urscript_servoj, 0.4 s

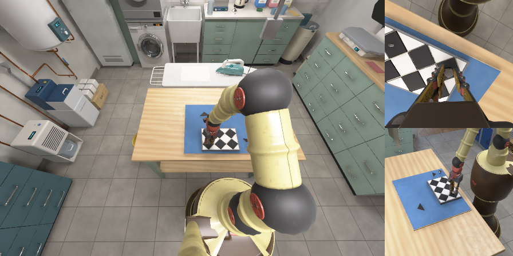R joints -10 6 44 107 0 22 163, 445 76 950, 0 0 -100, -46 89 0, 26. Torso joints 333. Base. Camera 45 193 1809, 51 0 -86, 0 -100 0
servoj([-0.1790, 0.1068, 0.7755, 1.8728, 0.0006, 0.3812, 2.8435])
rq_move(205)
set_torso([0.333])
set_base([0.000, 0.000, 0.0000])

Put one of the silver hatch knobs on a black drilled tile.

servoj([-0.1800, 0.1088, 0.7756, 1.8711, -0.0028, 0.3823, 2.8495])
rq_move(186)
set_base([0.000, 0.000, -0.0001])
